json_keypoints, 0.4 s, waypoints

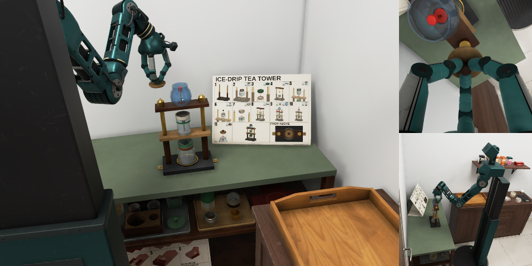R 469 -205 372, 0 0 -100, -38 92 0, 11, tips 0 -14 152, 12 7 152, -12 7 152. Base. Camera -653 -285 743, 88 -4 -47, -9 -99 -7
{"arm": {"points": [468.4, -205.5, 491.7, 474.7, -219.2, 371.7, 463.1, -191.0, 371.7], "thumb": [0.0, -13.6, 151.5], "index": [11.6, 6.7, 151.6], "middle": [-11.8, 6.8, 151.6]}, "base": [0.0, 0.0, 0.000]}

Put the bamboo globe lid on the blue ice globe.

{"arm": {"points": [469.5, -277.2, 515.9, 473.6, -286.3, 395.9, 465.5, -268.0, 395.9], "thumb": [0.0, -6.6, 147.7], "index": [1.8, 1.4, 146.0], "middle": [-1.9, 1.5, 146.1]}, "base": [0.1, 0.0, 0.000]}
